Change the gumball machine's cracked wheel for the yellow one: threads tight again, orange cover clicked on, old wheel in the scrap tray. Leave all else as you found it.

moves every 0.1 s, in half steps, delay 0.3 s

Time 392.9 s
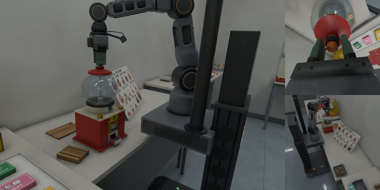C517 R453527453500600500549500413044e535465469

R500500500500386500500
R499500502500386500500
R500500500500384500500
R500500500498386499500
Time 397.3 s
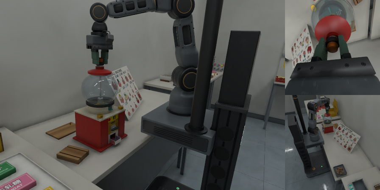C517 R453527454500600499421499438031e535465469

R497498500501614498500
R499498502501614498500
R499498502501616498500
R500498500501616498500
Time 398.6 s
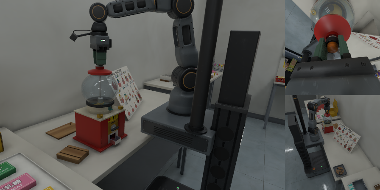C517 R453527454500600500451500587031e535465469

hold
hold
hold
hold
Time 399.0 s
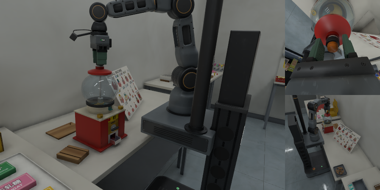C517 R453527454500600500452500588048e535465469

hold
hold
hold
R500502500
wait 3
R500478500500500500540
R500456500500500500540
R504436501500500500540
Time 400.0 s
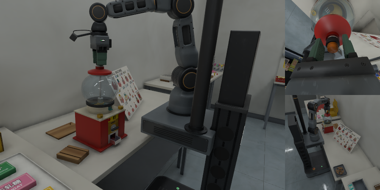C517 R453527454500600500453500588048e535465469

R512430504500500500540
R532438507500500500533
R553452511
R567462512
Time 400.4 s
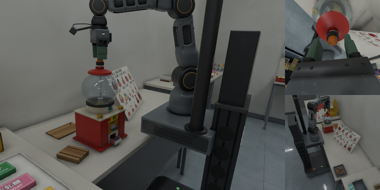C517 R453519454500600500453500588061e536465469

R569468513
R557478511
R542486508
R522492504
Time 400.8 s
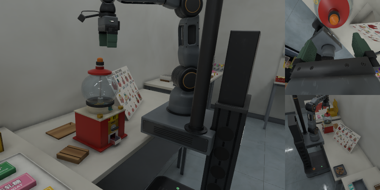C517 R463508456500600500453500588094e546463471

hold
hold
hold
hold
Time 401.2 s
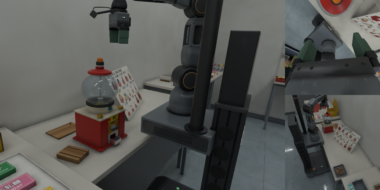C517 R473505457500600500453500588094e555463473

hold
hold
hold
hold
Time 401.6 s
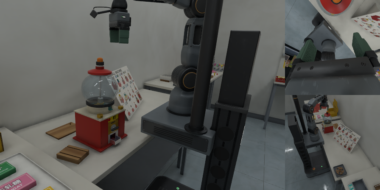C517 R473504457500600500453500588094e555463473

hold
hold
hold
hold
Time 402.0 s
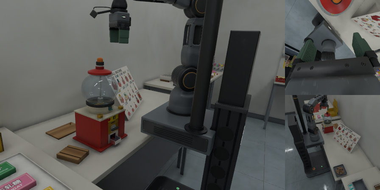C517 R473504457500600500453500588094e555463473

done
